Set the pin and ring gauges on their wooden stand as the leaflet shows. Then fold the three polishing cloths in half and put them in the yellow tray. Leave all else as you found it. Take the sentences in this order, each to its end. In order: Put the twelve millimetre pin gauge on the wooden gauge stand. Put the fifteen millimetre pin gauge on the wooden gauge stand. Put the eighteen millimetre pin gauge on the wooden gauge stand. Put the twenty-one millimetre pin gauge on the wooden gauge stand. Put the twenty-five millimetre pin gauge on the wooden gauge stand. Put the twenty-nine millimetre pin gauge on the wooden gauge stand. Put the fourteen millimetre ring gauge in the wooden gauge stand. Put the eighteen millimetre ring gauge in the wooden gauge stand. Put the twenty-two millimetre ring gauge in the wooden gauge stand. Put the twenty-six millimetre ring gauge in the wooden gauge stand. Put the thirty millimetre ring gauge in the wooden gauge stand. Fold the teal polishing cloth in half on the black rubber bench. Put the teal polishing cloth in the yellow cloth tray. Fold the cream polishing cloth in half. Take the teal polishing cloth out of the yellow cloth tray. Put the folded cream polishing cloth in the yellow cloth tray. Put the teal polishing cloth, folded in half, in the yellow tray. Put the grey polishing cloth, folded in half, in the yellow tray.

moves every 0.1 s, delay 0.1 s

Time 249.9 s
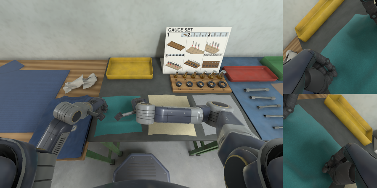C554 R494641319500600501478499598000t515554618i524546624m504549621r490540558l478541553e578603296 L446640320501600501474501403000t516448617i525451623m505461617r490460561l479460555e403618231 E500554

R497488499i502521503m500519505 L503489496i501484502r500499504l500501502e493496507
R497490499t499471507i502517503r500500502l500500502 L503492497i499492501r500500502e497498506
R499495499i500506501m501504501r500500502 L502495497500500501500t500503500r500500502e499500504
R500498500i499502500r500500502 L501498498l500499501e500500502
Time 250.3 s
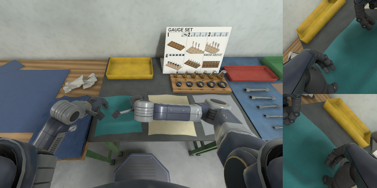C554 R492636319500600501478499598027t514526624i525568626m505569625r490540562l478540557e575602298 L447636318501600501474501404031t514476624i526431626m506430625r490460565l479462558e400616233 E500554

Ri499500500r500500502l501500501
Rm501500500 Lt500499501i499501499m500501500
Rt501501501r500500502
Rr500501501l500499501
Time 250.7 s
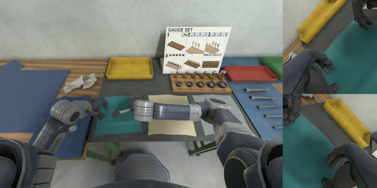C554 R492636319500600501478499598032t514523624i524570626m506569626r490540565l479540559e575601298 L447636318500600501474500403031t515476624i524431626m506430625r490460566l478461559e400616233 E500554

Li500499500
Lt500506501i500492502m500497501r500501502
Lt500517501i499482502m500486502r500503515l501502509
Lt500529500i498472500m499477502r498484544l500497531
Lt501530497i497473497m498473500r497454553l496469547
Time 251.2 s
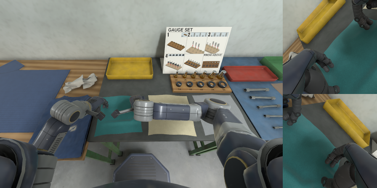C554 R492636319500600501478499598030t515524625i524570626m506569626r490540566l479539560e575601298 L447636318500600501474500403052t515487626i523418628m506422627r490463577l479463565e400616233 E500554

Li498483497m498477498r498439536l492438534
Li499492498m499485498r500454511l495446513
Lr500478499l496469496
Lr500488498l499488494
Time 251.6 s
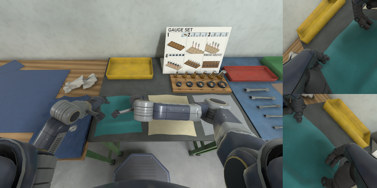C554 R492636319500600501478499598030t515524625i524570626m506569626r490540566l479539560e575601298 L447636318500600501474500403096t516511623i521395624m504395626r488403623l473405607e400616233 E500554

Ll499492496
Rt500499500i499501500
Rt500492501i499509502m500505501r500499504l500500501
Rt500480502i499519502m499517502r499499521l501497511
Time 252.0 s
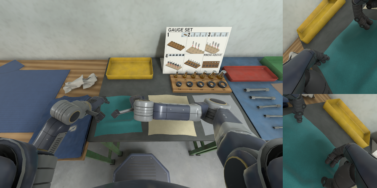C554 R492636319500600501478499598031t515524625i524570626m506570626r490540566l479539560e575601298 L447636318500600501474500403096t516512623i521394624m504393625r488394621l472396602e400616233 E500554

Rt500470499i498529499m498523502r497523548l500508536
Rt500472497i498526497m498525500r497551551l494538547
Rm498522497r498563531l492561531
Rr500545507l493555506
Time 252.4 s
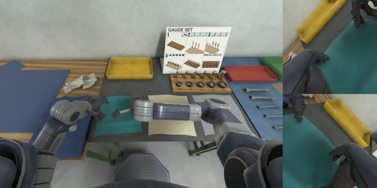C554 R492636319500600501478499598092t515492624i522603625m505596627r487573621l476560606e575601298 L447636318500600501474500403096t516512623i521394624m504393625r488394621l472395602e400616233 E500554

Rl498530493
Rr500508498l500512495
hold
hold
